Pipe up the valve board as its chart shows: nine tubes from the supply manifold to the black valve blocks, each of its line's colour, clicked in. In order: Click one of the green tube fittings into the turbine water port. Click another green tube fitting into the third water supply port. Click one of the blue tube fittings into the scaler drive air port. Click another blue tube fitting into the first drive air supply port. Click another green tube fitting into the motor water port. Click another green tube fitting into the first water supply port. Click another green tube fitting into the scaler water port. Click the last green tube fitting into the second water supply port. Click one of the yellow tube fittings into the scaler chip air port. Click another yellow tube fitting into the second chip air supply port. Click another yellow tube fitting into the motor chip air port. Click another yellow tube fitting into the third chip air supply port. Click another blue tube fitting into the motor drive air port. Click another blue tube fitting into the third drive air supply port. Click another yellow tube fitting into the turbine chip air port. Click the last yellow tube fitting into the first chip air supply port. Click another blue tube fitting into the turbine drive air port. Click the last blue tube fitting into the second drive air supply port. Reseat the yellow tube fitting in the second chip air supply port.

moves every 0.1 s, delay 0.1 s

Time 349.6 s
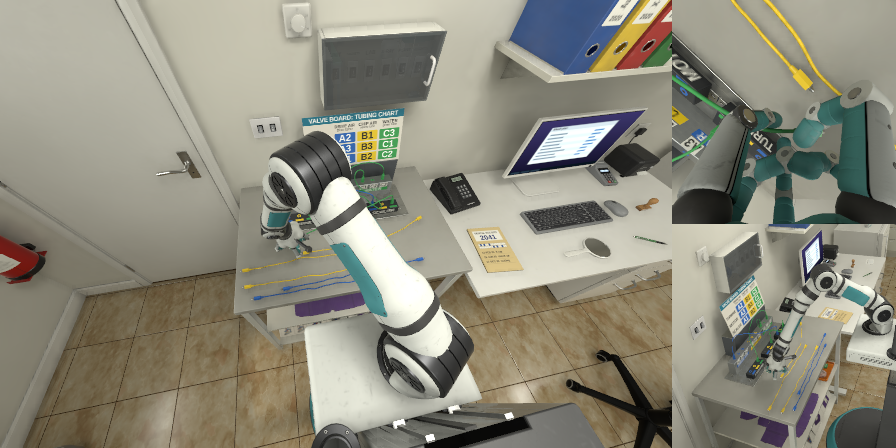C553 R463706384513591539401513503026t500483646i526492608m516521608r488516647l520507593e494562322

hold
hold
hold
hold
hold
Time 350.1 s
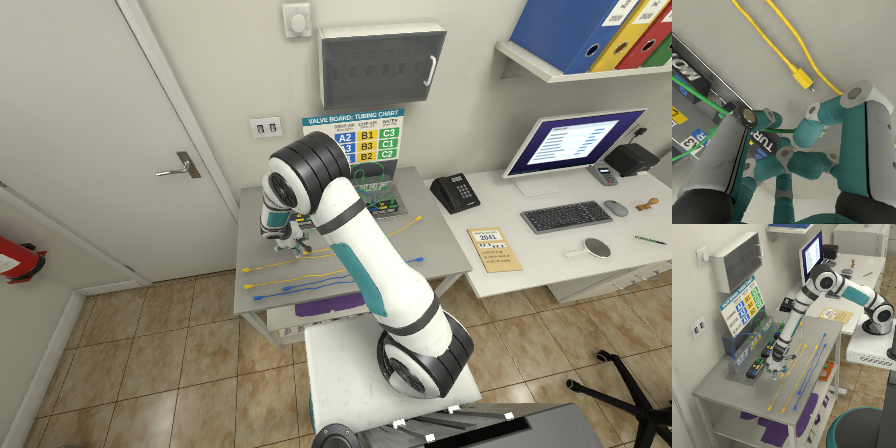C553 R463706384513591539401513503026t500483646i526492608m516521608r488516647l520507593e494562322

hold
hold
R498492500501499500500
R495488503503497500500
R493492510507494499500
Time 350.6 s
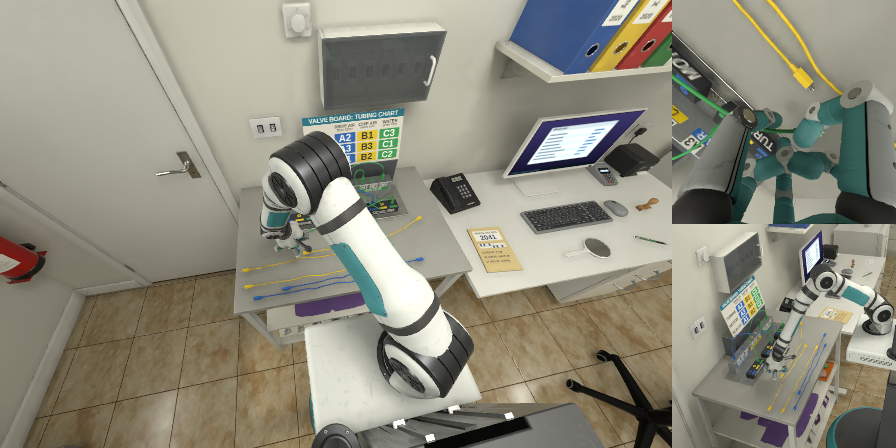C553 R462704385513591540401513502026t500483646i526492608m516521608r488516647l520507593e494561321

R491499517510491497500
R490505520510490497500
R491508519509490497500
R494508516506494499500
R497508510503499500500
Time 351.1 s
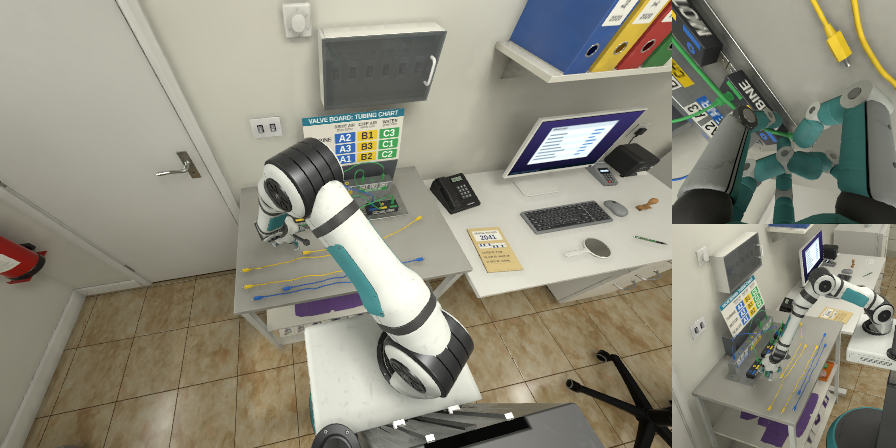C553 R457705394509583554402518490026t500483646i526492608m516521608r488516647l520507593e491566323

R500504505
hold
hold
R501499499
hold
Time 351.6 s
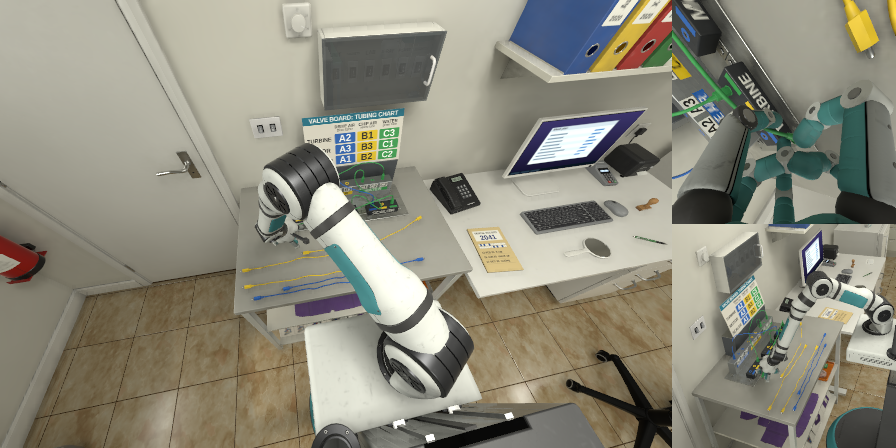C553 R456707397509582557402518489026t500483646i526492608m516521608r488516647l520507593e490569324

hold
hold
R504500493500501499500
R507501487499503499500
R506502488499509499500
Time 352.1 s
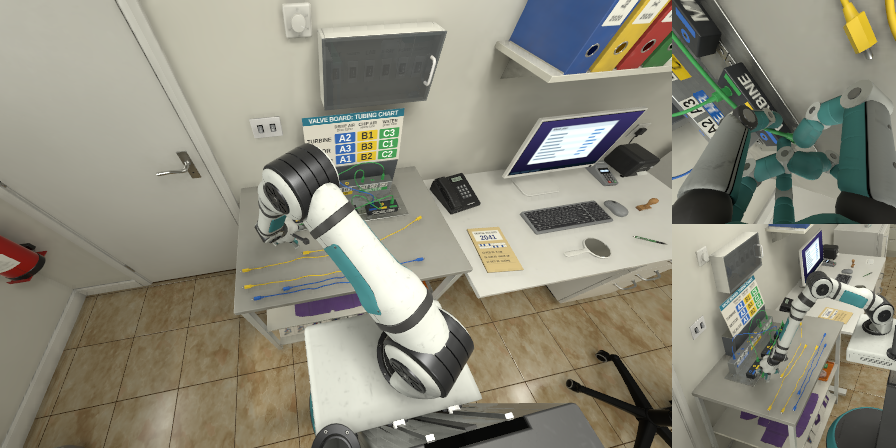C553 R457708395510582556402519490026t500483646i526492608m516521608r488516647l520507593e489569323

R505502492500515499500
R503503494501517499500
R502503496501517500500
R503504497500518500500
R503503497500518500500
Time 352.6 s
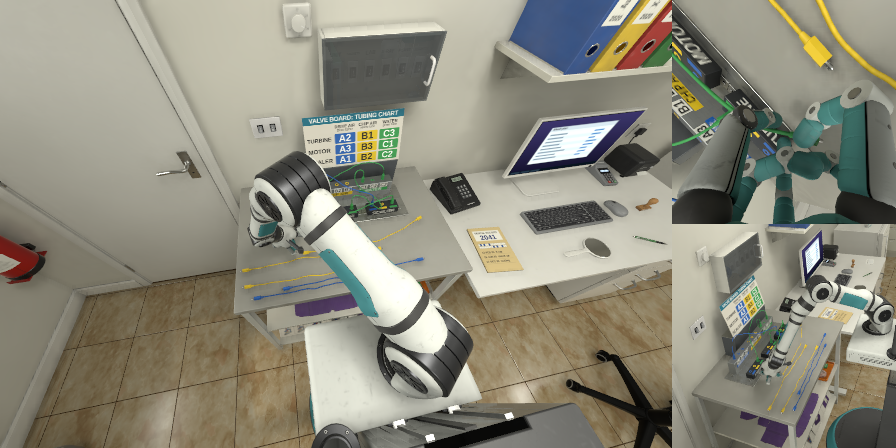C553 R459709392525582552403520515026t500483646i526492608m516521608r488516647l520507593e486573323

R503503497501517501500
R503503498501517501500
R503504498500517501500
R503504498500517501500
R503505498500517500500
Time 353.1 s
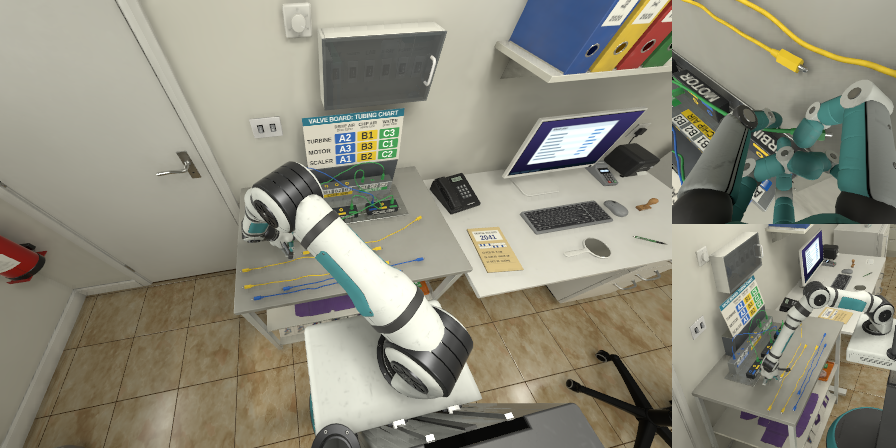C553 R461712390541582540415518549026t500483646i526492608m516521608r488516647l520507593e483581325

R503506499501516500500
R503509499500511500500
R503511498
R503507499500501500500
R502501499
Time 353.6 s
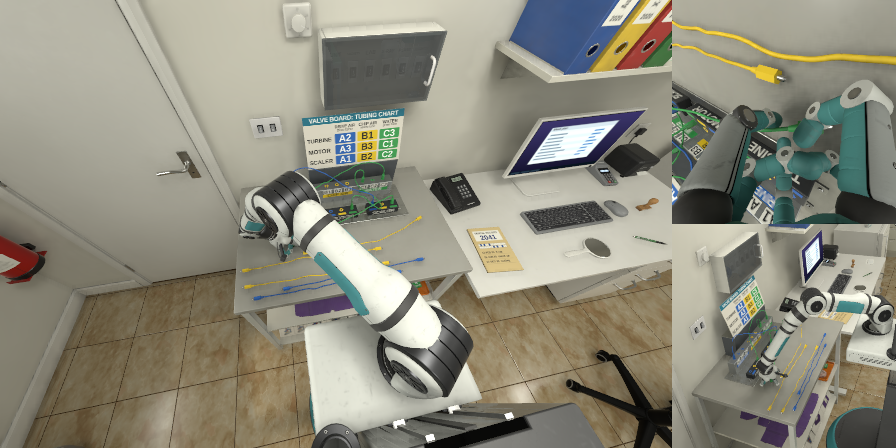C553 R462717389548582531426519565026t500483646i526492608m516521608r488516647l520507593e481587327

hold
hold
hold
Rt500488500r495507500
hold
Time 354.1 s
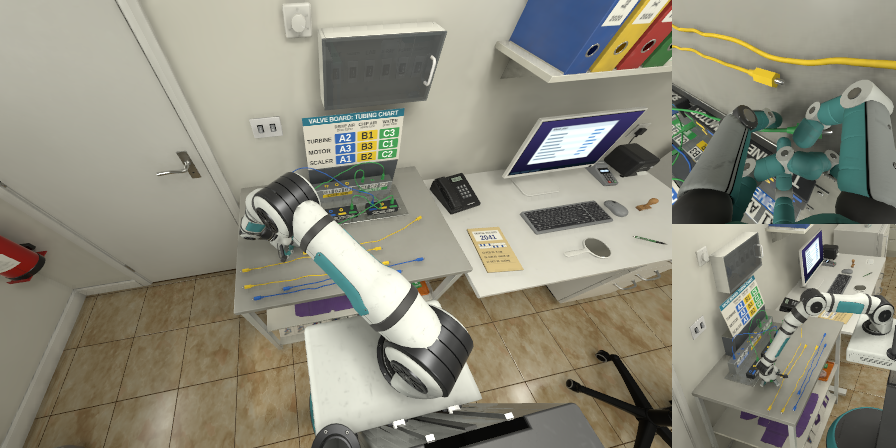C553 R462717389548582531426518565027t500483646i526492608m516521608r488516647l520507593e481587327

hold
Rt500497499
hold
hold
hold
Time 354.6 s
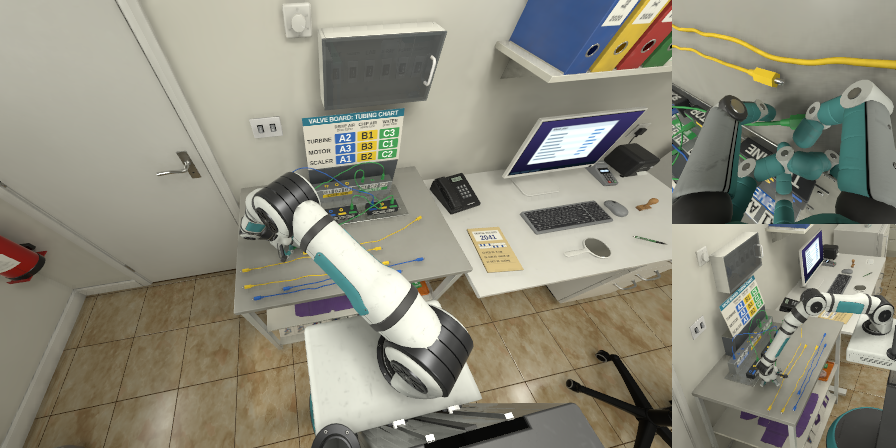C553 R462717389548582531426518565040t500472645i526492608m516521608r483523647l520507593e481587327

Rt500500501
hold
hold
R501489499t500499500
R501480499
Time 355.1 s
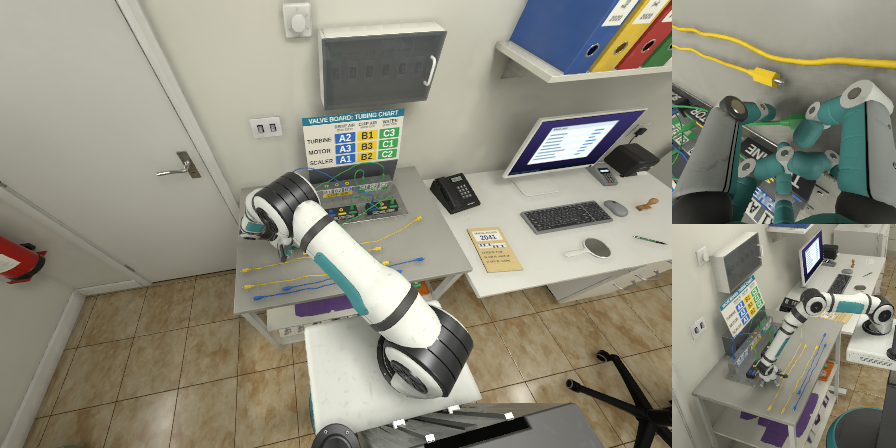C553 R462717389548582531426518565040t500471646i526492608m516521608r483523647l520507593e481587327

R501476499
R501476499
R501476500t500501500
R501478500
R502486500
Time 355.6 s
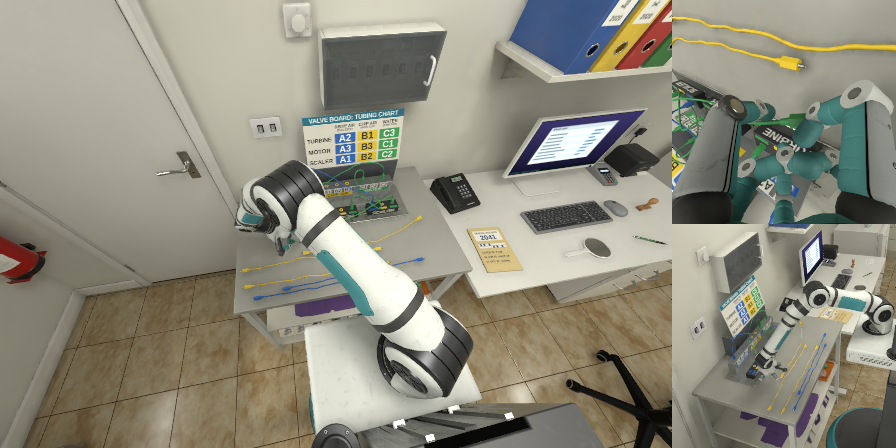C553 R462704389548582531426518565040t500471646i526492608m516521608r483523647l520507593e484578325

hold
hold
hold
hold
hold
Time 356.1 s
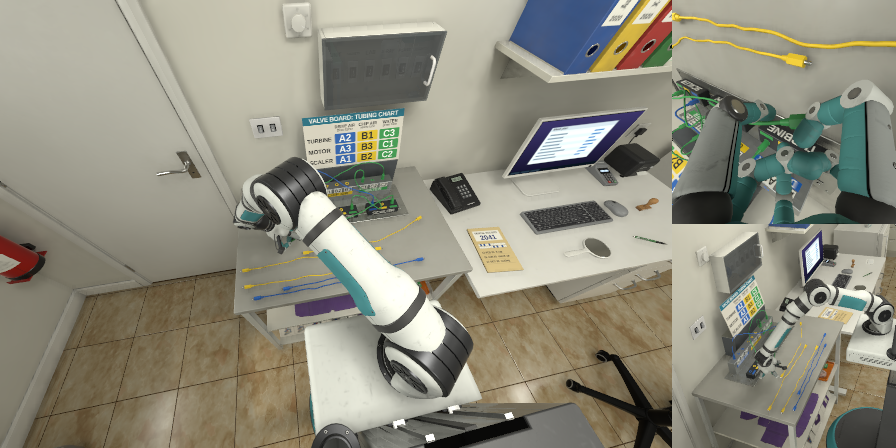C553 R462702390548582531426518565040t500471646i526492608m516521608r483523647l520507593e485576324

R501499499
hold
R500505501
R498514503
R497520505
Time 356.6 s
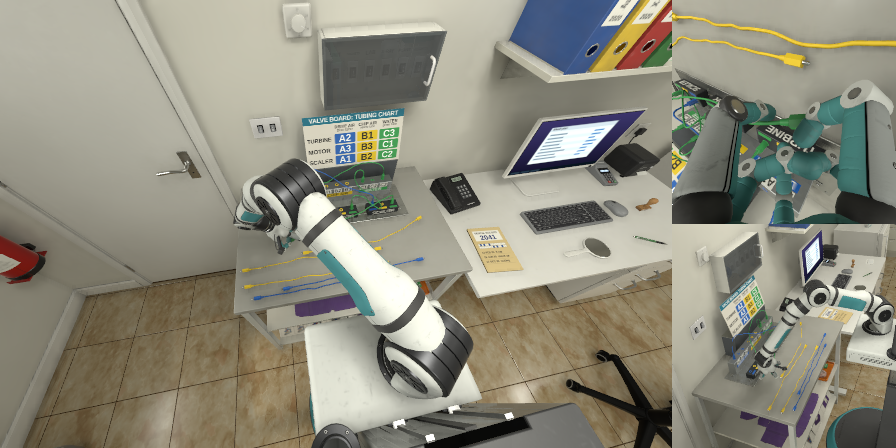C553 R462704390548582531426518565040t500471646i526492608m516521608r483523647l520507593e484577325

R497522505
R498522505
R498521505
R499514504
R500505501
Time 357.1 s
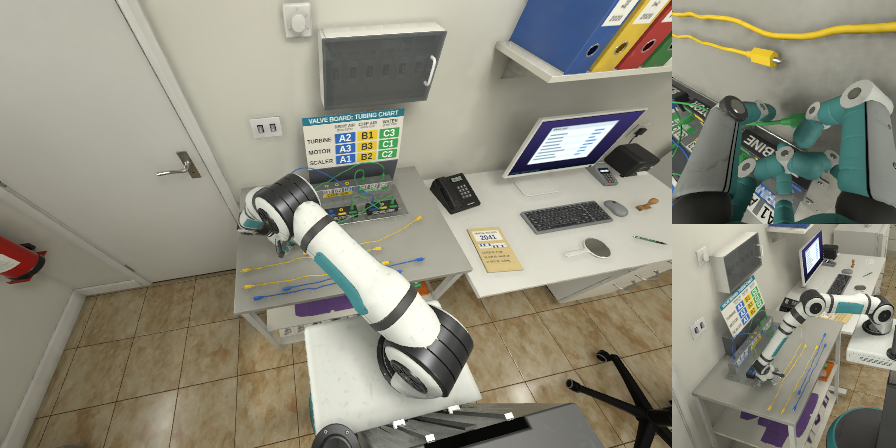C553 R460717393548582531427519565040t500471646i526492608m516521608r483523647l520507593e481590328

hold
hold
hold
R501499500
hold
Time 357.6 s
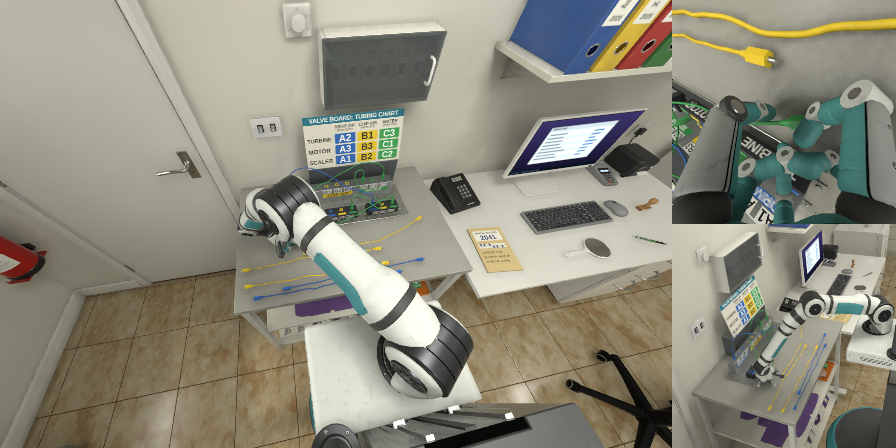C553 R459717393548582531426518565040t500471646i526492608m516521608r483523647l520507593e481590329

hold
hold
R504497494
R507495489
R509494486
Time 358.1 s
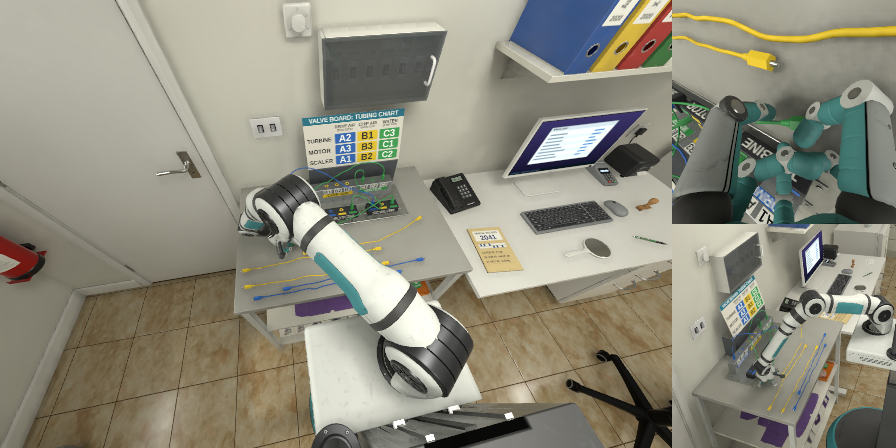C553 R461717391548582531426518565040t500471646i526492608m516521608r483523647l520507593e481588328

R509493487
R508488490
R505490494
hold
hold
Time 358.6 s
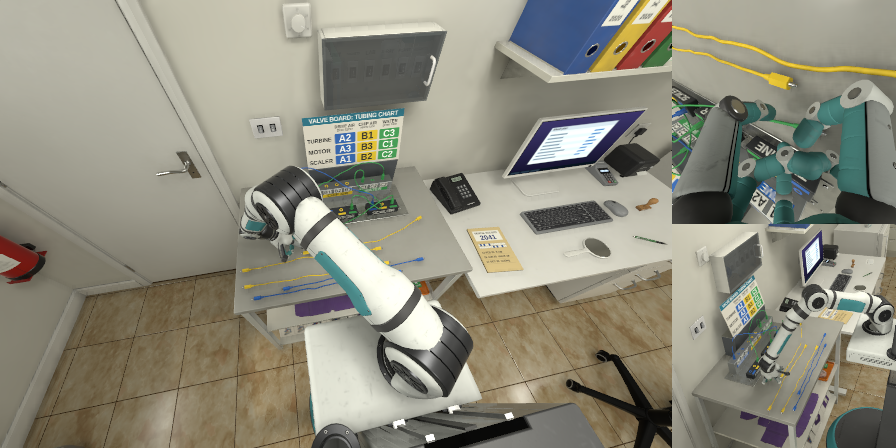C553 R464713387548582531426518565040t500471646i526492608m516521608r483523647l520507593e482582326

hold
R504486495
R506474491
R507473490
R506480492
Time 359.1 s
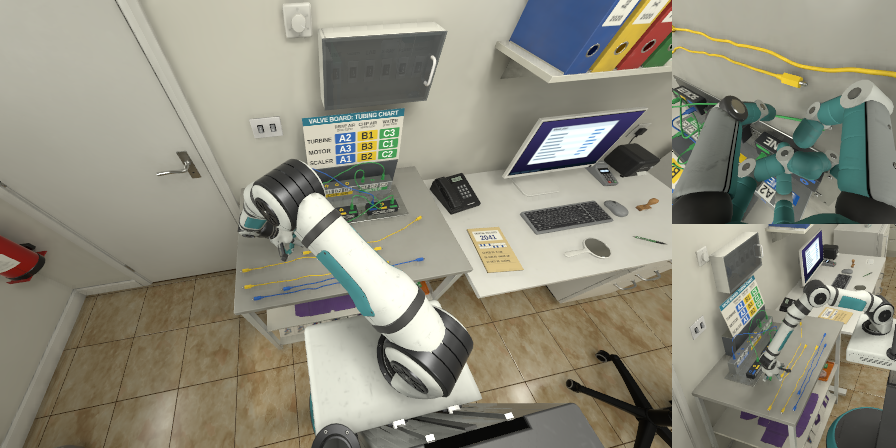C553 R465705385548582532426518565040t500471646i526492608m516521608r483523647l520507593e485574323

R503488496
hold
R501499499
hold
Rt500511500r505494500
Rt500512500
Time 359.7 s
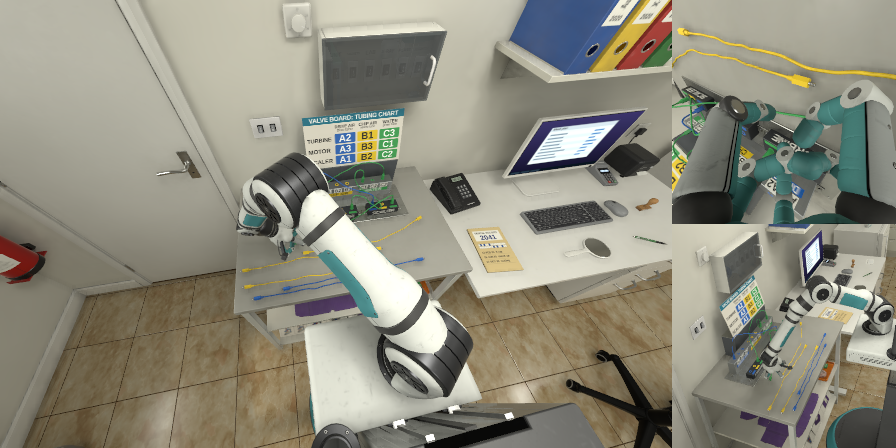C553 R466702384548582531426518565040t500471646i526492608m516521608r483523647l520507593e486572322

Rr504494500
Rt500503500
Rt500501500
hold
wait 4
R502492500499500502500
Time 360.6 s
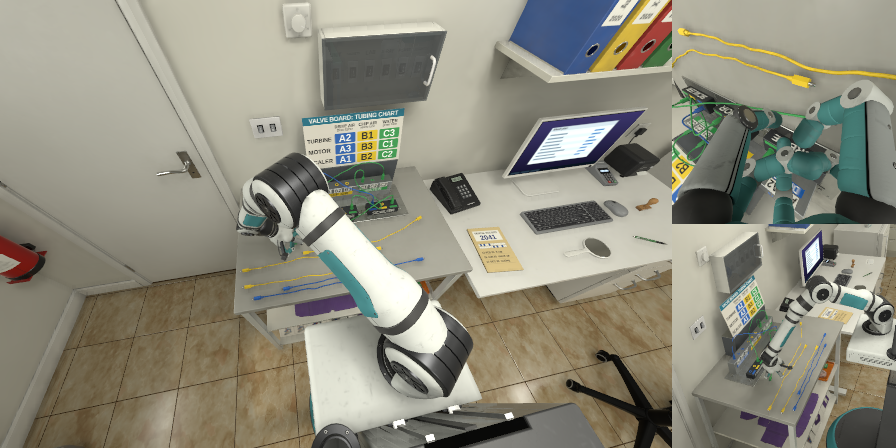C553 R466702384548582531426518565027t500483646i526492608m516521608r488516647l520507593e486572322

R502485501498500504500
R503483502494500508500
R504486503490501511500
R505488505488500513500
R505490506488500514500
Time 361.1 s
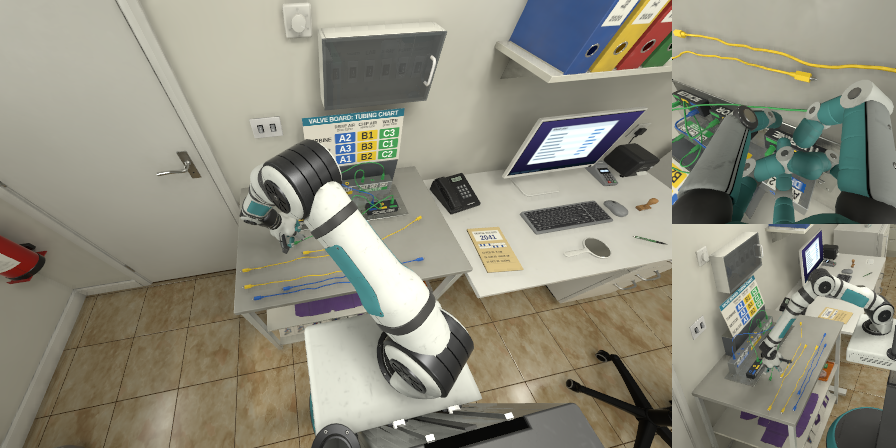C553 R466696385537591521424516564027t500483646i526492608m516521608r488516647l520507593e494563323

R506493508489500514500
R507496509490500514500
R507499510490500515500
R507501510490499515500
R507503510490499515500
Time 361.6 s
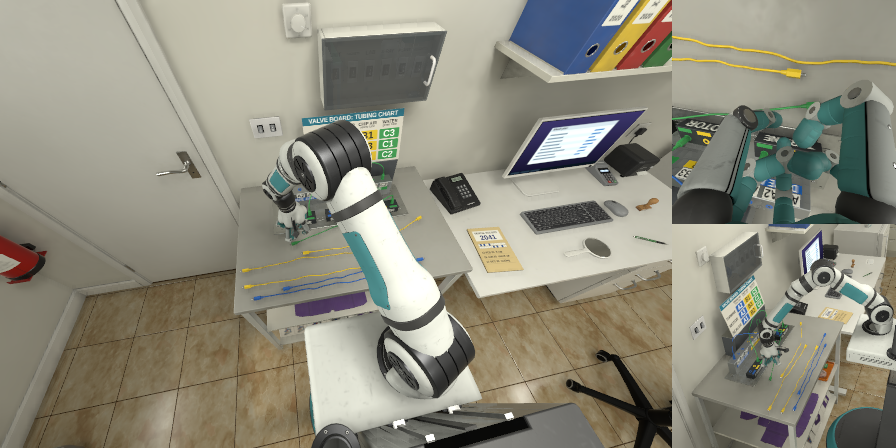C553 R468694389511599501421508561027t500483646i526492608m516521608r488516647l520507593e505561330

R507504510490499515500
R508505509490499514500
R507505509490499514500
R507505508490499515500
R506506508490499515500
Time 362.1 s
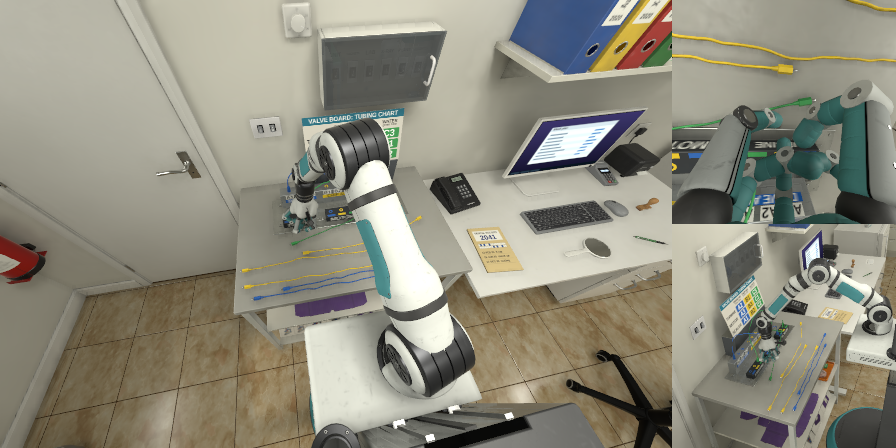C553 R470697394487598484419499559027t500483646i526492608m516521608r488516647l520507593e512566337

R505507507490499515500
R504507505491499515500
R503508503491498515500
R502509502491498516500
R501510501491498516500
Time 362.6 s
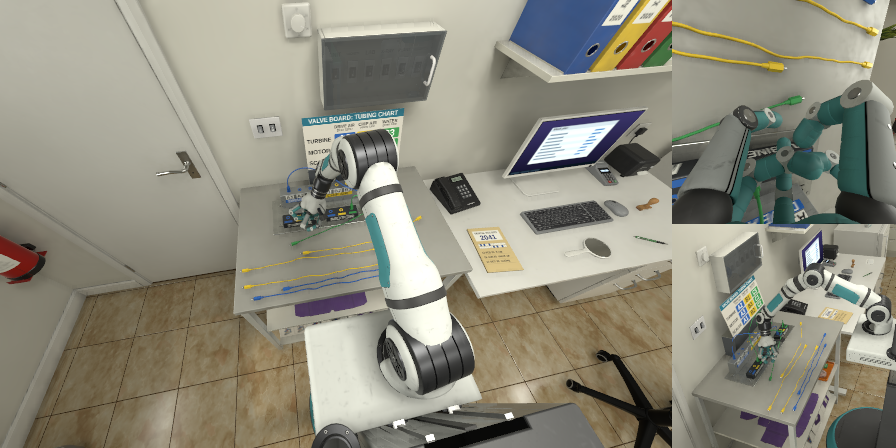C554 R471701397462586466419488558027t500483646i526492608m516521608r488516647l520507593e519577348

R500510500492498514500
R498511497494498509500
R496511495497498505500
R498507496
hold
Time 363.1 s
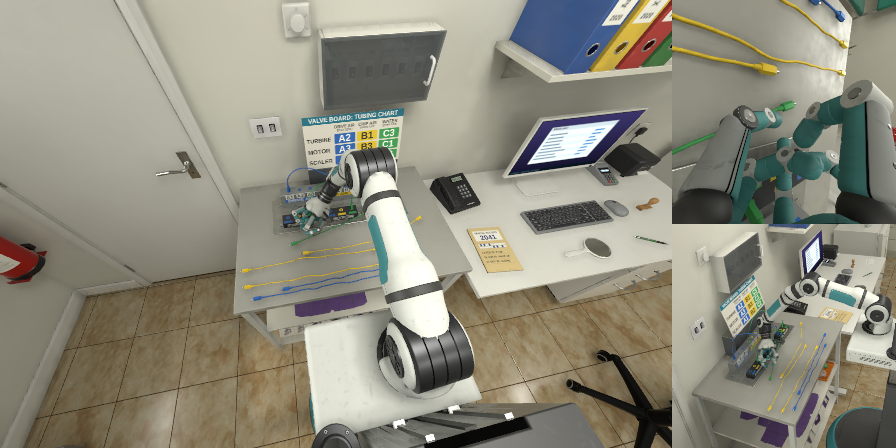C554 R469707396447571453421478557027t500483646i526492608m516521608r488516647l520507593e522592354

hold
hold
R494506493500504500500
R487513486500509500500
R486514484500511500500
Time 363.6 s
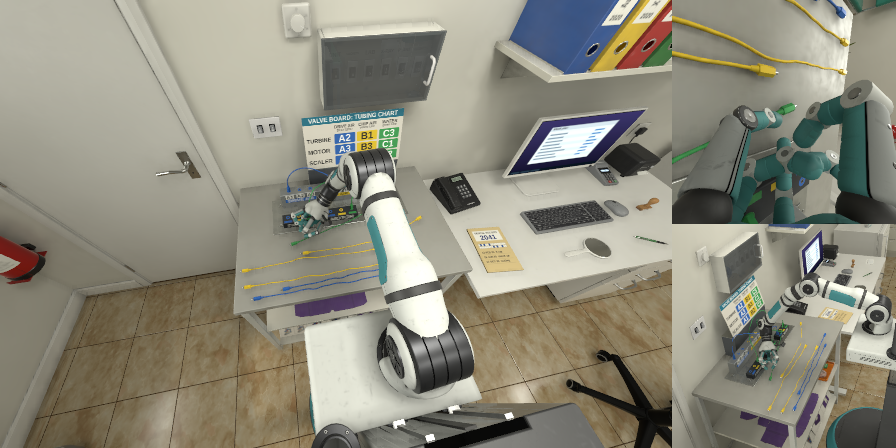C554 R466711393444571457424478562027t500483646i526492608m516521608r488516647l520507593e521591354

R488512486500510500500
R490510489
R491508492
R494506495
R497503497
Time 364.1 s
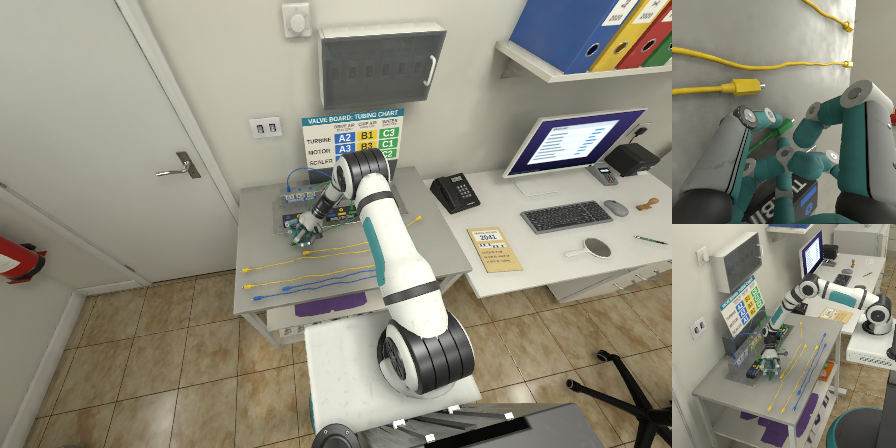C554 R461716388441571461430479568027t500483646i526492608m516521608r488516647l520507593e518591353

R499501498
hold
hold
hold
Rt500513498r507490497
Rr508489495
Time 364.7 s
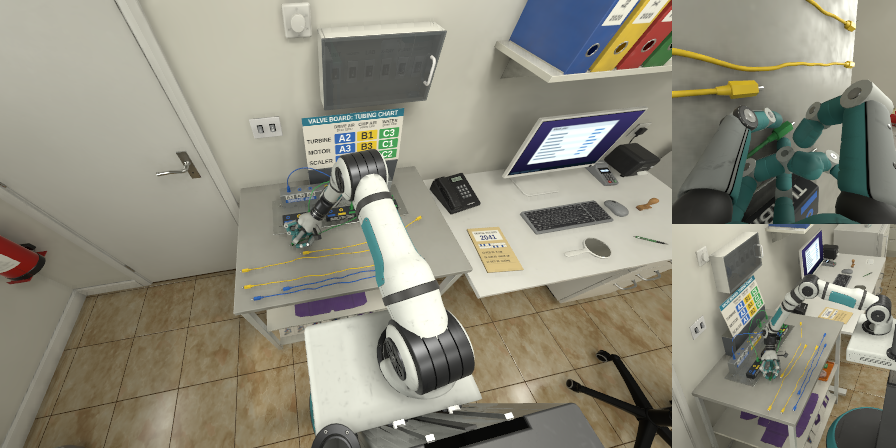C554 R460717388441571462430479568024t500485646i526492608m516521608r489515646l520507593e517592353

Rr508489495
Rt500512495r509487492
Rt500519488
Rt500523484
Rt500521485
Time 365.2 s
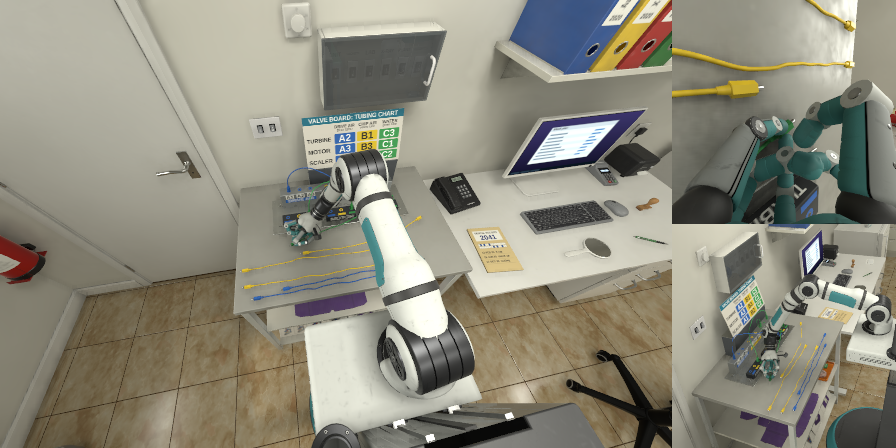C554 R460717388441571462430479568015t500495645i526492608m516521608r494513646l520507593e517592353

Rt500518486
Rt500515488
hold
hold
R502490499501500500500
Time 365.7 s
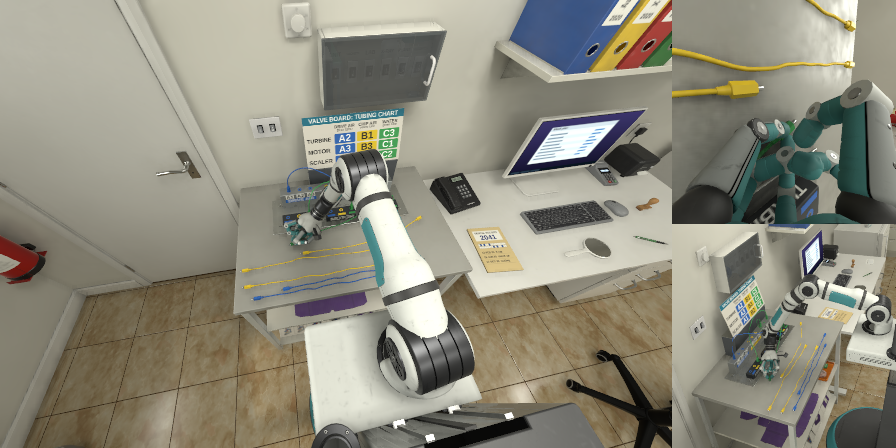C554 R460717388441571462430479568014t500498644i526492608m516521608r494516647l520507593e517592353

R504480499503500500500
R509472500506498498500
R516468500508496497500
R525466500510494495500
R533466500512494493500
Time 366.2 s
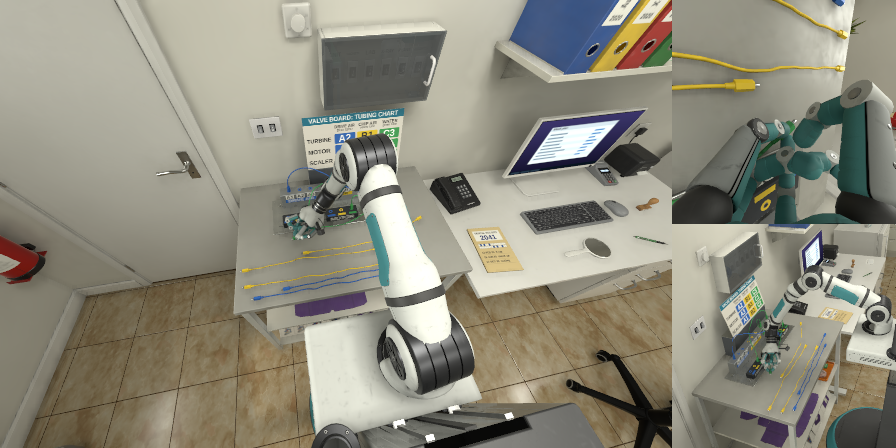C554 R467703388446578468426473561014t500498644i526492608m516521608r494516647l520507593e521575347

R538468501513494492500
R540472501513493491500
R541477502513492490500
R540480502513492490500
R539482502512492490500
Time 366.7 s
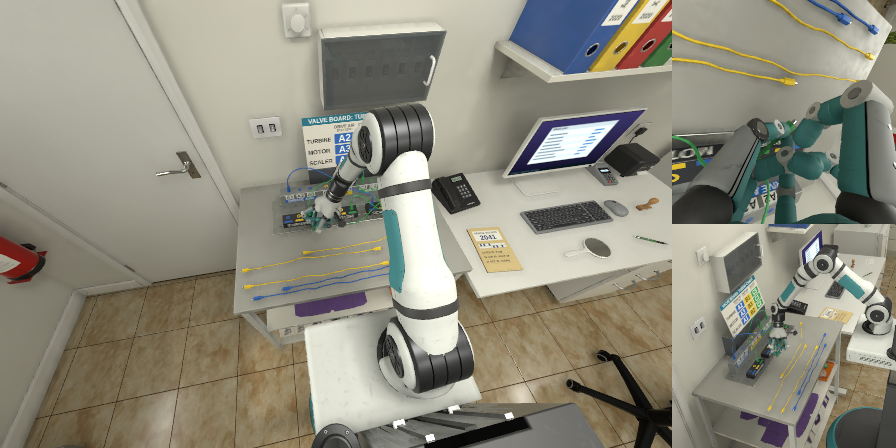C553 R486690390461590482416472546014t500498644i526492608m516521608r494516647l520507593e527558337

R539484503512492489500
R538486503513492489500
R537487503513492489500
R537487503512492489500
R538488504512492489500
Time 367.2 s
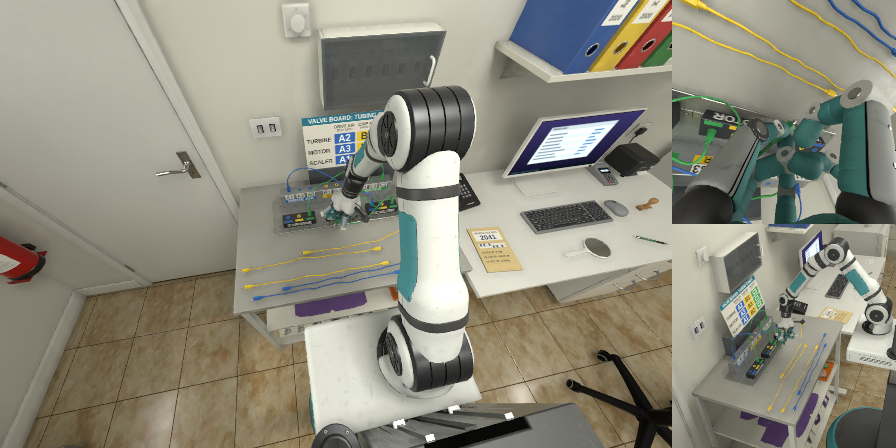C553 R509682393482598503405482525014t500498644i526492608m516521608r494516647l520507593e534545324

R538489505512492489500
R538489506512492489500
R539489507512492489500
R539489507513492489500
R540488509513492490500
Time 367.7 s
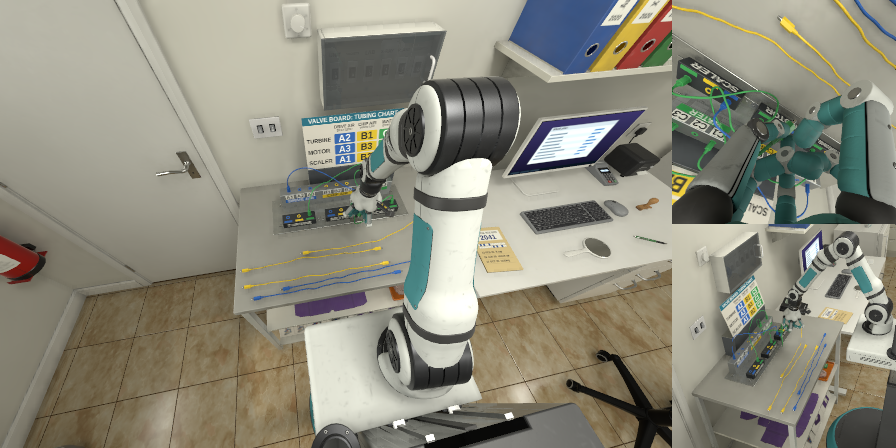C553 R528677397497598522400495509014t500498644i526492608m516521608r494516647l520507593e538540317

R540487512513492490500
R541487516514492491500
R540486521514492492500
R537486526514491493500
R532486531514490494500
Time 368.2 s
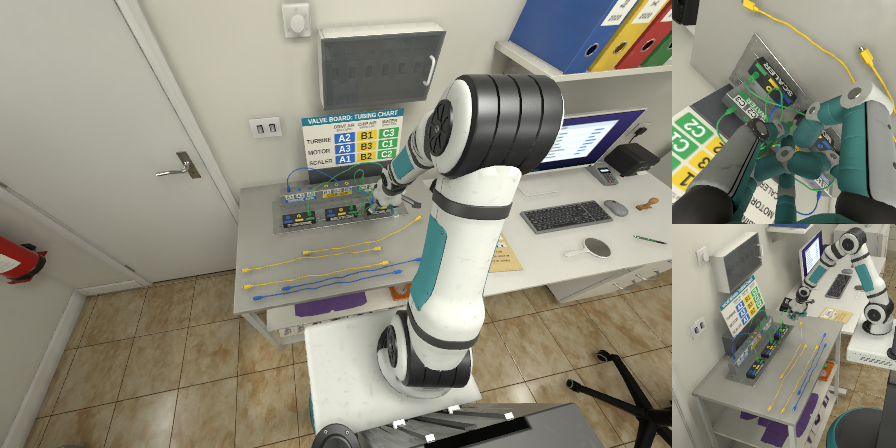C553 R551669409506587549401512492014t500498644i526492608m516521608r495516647l520507593e545537312

R524487536514489495500
R516488540513488497500
R507492542511487499500
R499497543509485500500
R492503543508484500500
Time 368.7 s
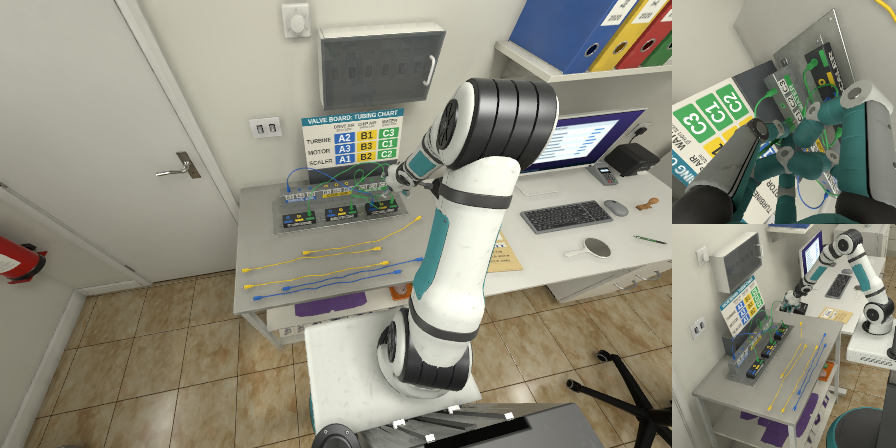C553 R557665432496574567406520472014t500498644i526492608m516521608r495516647l520507593e550543322

R487507541507483501500
R485514539506483502500
R484521536504483502500
R484526531502485502500
R486528526501487502500
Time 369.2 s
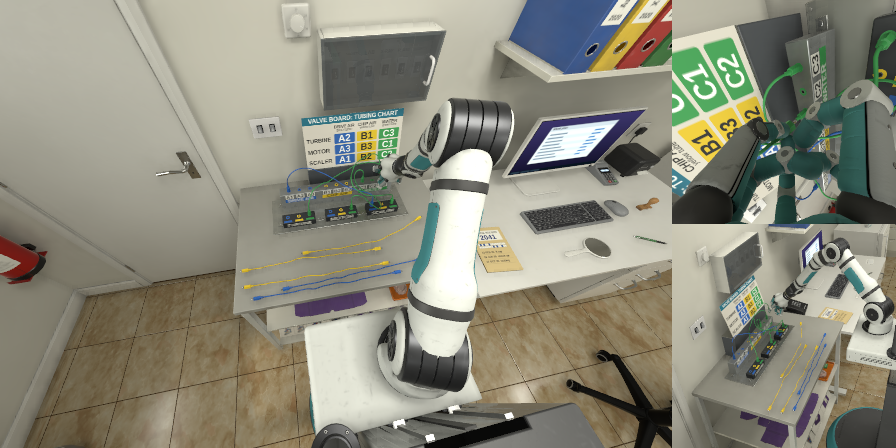C554 R547674452472568567419521445014t500498644i526492608m516521608r495516647l520507593e554559339

R490527519500489502500
R493525513500491501500
R495521509500495501500
R496516506500498501500
R498508502
